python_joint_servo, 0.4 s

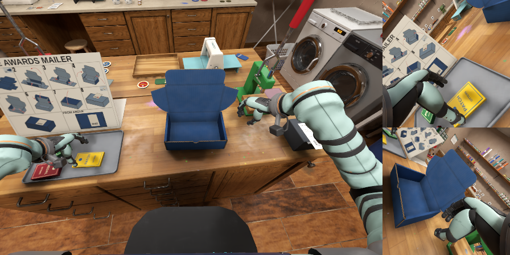R joints 28 48 -11 133 84 -101 50, 426 -186 152, 12 7 -99, 83 54 14, 26, tips 13 20 104, 18 59 105, 4 59 105. L joints -19 74 10 135 67 -74 64, 344 384 70, 0 1 -100, -100 -5 0, 74, tips 12 4 105, 18 -83 106, 3 -83 105. Torso joints 292. Base. Head -1 49. Camera 108 0 532, 59 -1 -81, -1 -100 0
right.servo_j([0.486, 0.835, -0.194, 2.313, 1.463, -1.755, 0.869])
right.gripper.move(0.026)
right.move_thumb(0.013, 0.020, 0.104)
right.move_index(0.018, 0.059, 0.105)
right.move_middle(0.004, 0.059, 0.105)
left.servo_j([-0.329, 1.292, 0.175, 2.355, 1.171, -1.283, 1.121])
left.gripper.move(0.074)
left.move_thumb(0.012, 0.004, 0.105)
left.move_index(0.018, -0.083, 0.106)
left.move_middle(0.003, -0.083, 0.105)
torso.move(0.292)
base.move(0.000, 0.000, 0.000)
head.move(-0.009, 0.859)

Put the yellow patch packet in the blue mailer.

right.servo_j([0.486, 0.835, -0.194, 2.312, 1.463, -1.755, 0.868])
right.move_middle(0.004, 0.058, 0.105)
left.servo_j([-0.393, 1.188, 0.180, 2.250, 1.213, -1.071, 0.922])
left.move_thumb(0.013, 0.004, 0.105)
left.move_middle(0.004, -0.083, 0.106)
head.move(-0.011, 0.858)
